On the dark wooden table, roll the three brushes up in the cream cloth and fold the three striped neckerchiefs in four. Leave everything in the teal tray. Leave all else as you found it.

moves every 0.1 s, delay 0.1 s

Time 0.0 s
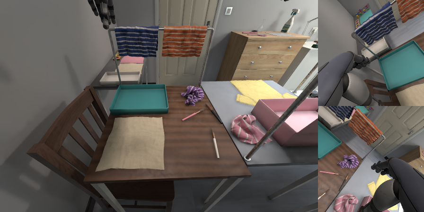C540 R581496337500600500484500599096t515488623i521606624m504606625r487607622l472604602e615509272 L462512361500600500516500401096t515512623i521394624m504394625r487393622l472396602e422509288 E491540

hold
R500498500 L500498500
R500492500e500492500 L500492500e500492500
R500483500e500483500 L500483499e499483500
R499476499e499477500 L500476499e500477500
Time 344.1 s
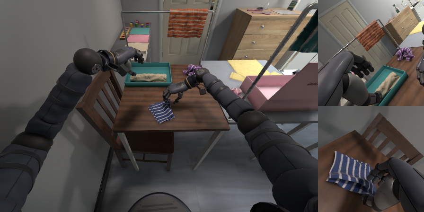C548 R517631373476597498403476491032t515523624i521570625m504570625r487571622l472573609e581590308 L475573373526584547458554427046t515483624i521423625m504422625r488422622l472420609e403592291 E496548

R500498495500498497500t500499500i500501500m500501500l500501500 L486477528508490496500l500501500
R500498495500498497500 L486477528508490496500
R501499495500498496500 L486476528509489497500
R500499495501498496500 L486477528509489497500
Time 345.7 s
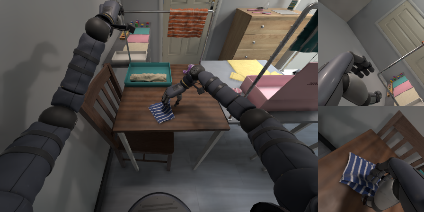C548 R517631367493600499402493479034t515523624i521571625m504571625r487571622l472574609e582588308 L457541416504556583497583444045t515483624i521423625m504423625r488422622l472421609e422581305 E496548

hold
R500505499500499500500
R500510498500497500500
R500513498500496500500
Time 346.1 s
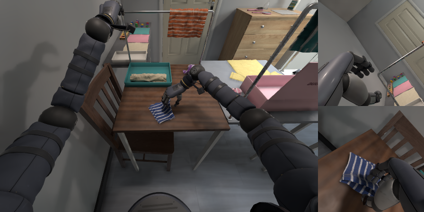C548 R517632367493600499403493479034t515523624i521571625m504571625r487571622l472574609e582588308 L457541416504556583498583444045t515483624i521423625m504423625r488422622l472421609e422581305 E496548

R500512499500497500500
R500509499500498500500
R500506499500498500500
R500505500
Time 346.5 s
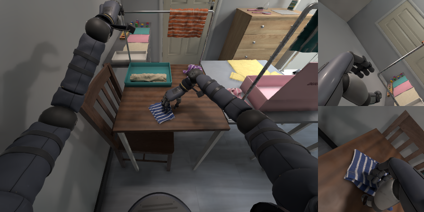C548 R517636366493600498404493474034t515523624i521571625m504571625r487571622l472574609e580590308 L457541415504556583498583444045t515483624i521423625m504423625r488422622l472421609e422581305 E496548

R500504500500499500500t500502500i500498500m500498500r500498500l500498500
R499503500t501505500r500495500l500494500
R498501499t500503500i500498500m500497500r500496500l500497500
R497500499t500503500m500499500r500495500l500495500
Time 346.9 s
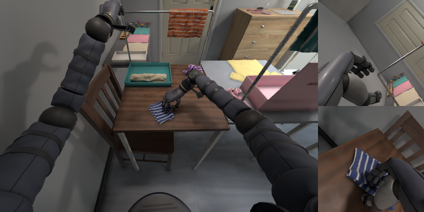C548 R517638366493600498404493473031t515524624i521570625m504570625r487569622l472571609e579590308 L457541415504556583498583444045t515483624i521423625m504423625r488422622l472421609e422581305 E496548

Rt500508498i500495499m500497499r500496500l500496500
R498499499t500503500i500496500m500496500r500498500l500498500
R497499499t500502500m500495500r500498500l500498500
R498500499500500501500t500500501i500498500m500496500
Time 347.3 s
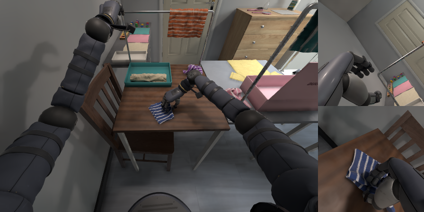C548 R516638366493600498404493473021t515531623i521566625m504567625r487564622l472566610e579590308 L457541416504556583498583444045t515483624i521423625m504423625r488422622l472421609e422581305 E496548

R499500499500500502500t500501500i500499500m500499500r500496500l500496500
R499500500499500502500t501509498i500495499m500498499l500496500
R499500500499500502500t502517495i500492498m500496499r500497500
R499499500499500502500t502518494i500491497m500495498r500498500l500498500
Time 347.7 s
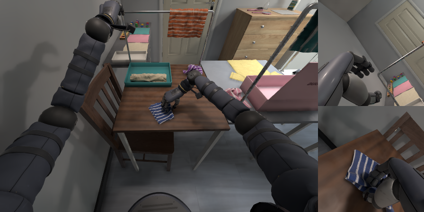C548 R515638366491600497404491473017t515532624i521563625m504563625r487561622l472563610e578591308 L457541416504556583497583444045t515483624i521423625m504423625r488422622l472421609e422581305 E496548

R499500500500500502500r500498500l500498500
R499500499500500502500i499494499m500496499r500498500l500498500
R499500499499500502500
R500500500499500503500r500499500l500499500
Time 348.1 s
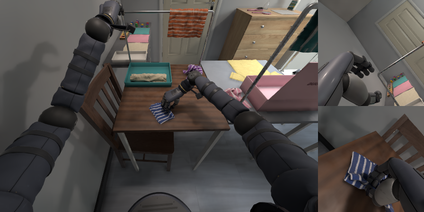C548 R515638365488599497405488473001t517543620i521559624m504560624r487559622l472561610e578591308 L457541416504556583498583444045t515483624i521423625m504423625r488422622l472421609e422581305 E496548

Rt500508497i500493498m500497499r500498500l500498500
R500500500499500502500m500496499r500498500
R500499500499500502500t501509497i500493498r500498500l500498500
hold
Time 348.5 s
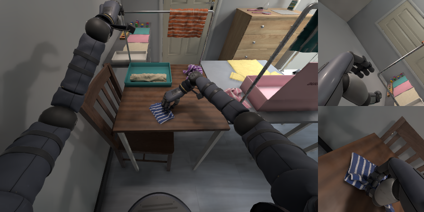C548 R514638365485599495405484473000t516543621i521558624m504559624r487557622l473559610e578592308 L457541416504556583498583444045t515483624i521423625m504423625r488422622l472421609e422581305 E496548

R499500500500500501500t501510497i500492497r500499500
R499497499500500501500m500496499r500499500l500499500
R499494499500500502500
R499493499499500502500t501510496i499491497r500498500l500498500
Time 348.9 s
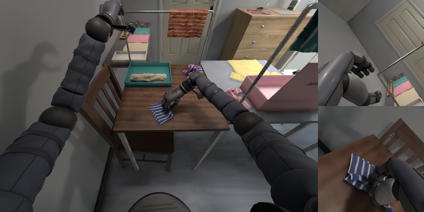C548 R514637365483598495405482473000t516544621i521558625m504558624r487555622l473557610e578592307 L457541416504556583498583444045t515483624i521423625m504423625r488422622l472421609e422581305 E496548

R499492499499500502500e502496501
R498491500500500502500e503495501
R499492500500500502500t501511496i500490497m500496499
R499492499499500503500
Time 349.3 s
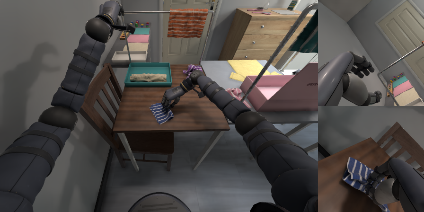C548 R514634365480598494406479473000t516544621i521558625m504557625r487554622l473556610e579591308 L457541415504556583498583444045t515483624i521423625m504423625r488422622l472421609e422581305 E496548

R499492500
R499495500t501512495i499489496m501495498r500499500l500499500
Rr500498500
hold
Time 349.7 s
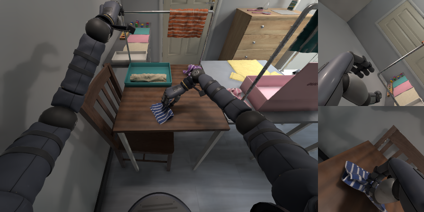C548 R513631365477597493407476473000t517544622i521558625m504557625r487553622l473555610e579590308 L457541415504556583497583444045t515483624i521423625m504423625r488422622l472421609e422581305 E496548

Rm500495498l500499500
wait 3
R496494500500501501500
R493487500500503501500
R492484500500503500500
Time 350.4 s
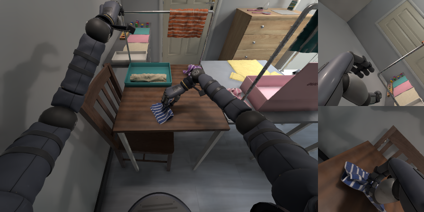C548 R512630365477597493407476474000t517544622i521558625m504556625r487552622l473554610e579590308 L457541415504556583498583444045t515483624i521423625m504423625r488422622l472421609e422581305 E496548

R492484499500503500500
R491484499500503500500
R492484500500504500500
R493482500500507500500
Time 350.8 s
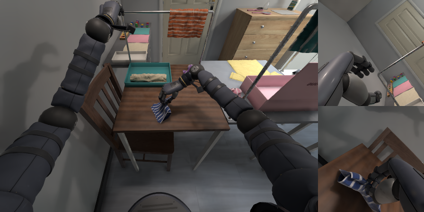C548 R509623365476597495405476478000t517544622i521558625m504556625r487552622l473554610e580589308 L457541416504556583498583444045t515483624i521423625m504423625r488422622l472421609e422581305 E496548

R495481500500510500500
R496480500500512500500
R495480500500513501500
R495481500500513500500
